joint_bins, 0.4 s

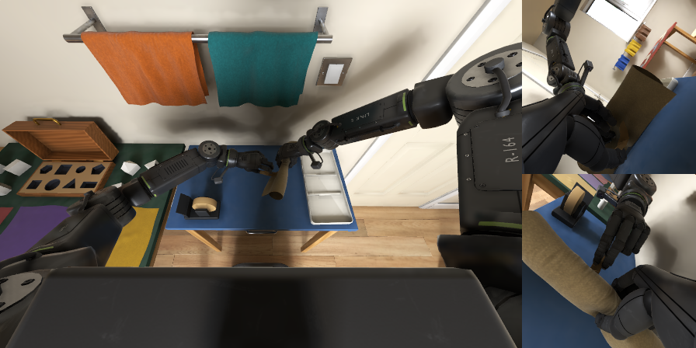R joints 105 28 -145 97 -16 11 105, 493 -88 898, 0 0 -100, 27 96 0, 7, tips 14 28 103, 20 48 105, 5 47 105, -8 36 47, -18 35 43. L joints 42 34 -65 88 126 -43 -96, 465 -14 908, 13 -60 -79, 19 80 -57, 30, tips 13 -18 104, 20 -61 105, 6 -61 106, -8 -34 55, -18 -33 50. Torso joints 783. Base. Head 0 58. Camera 123 0 1438, 53 0 -85, 0 -100 0

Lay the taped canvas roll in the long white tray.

128 128 128 128 128 128 128 0 128 128 128 128 128 128 128 128 128 128 128 128 128 128 128 128 129 128 129 128 128 129 97 128 128 128 128 128 128 128 128 128 128 128 128 128 128 128 128 128 128 128 128 128
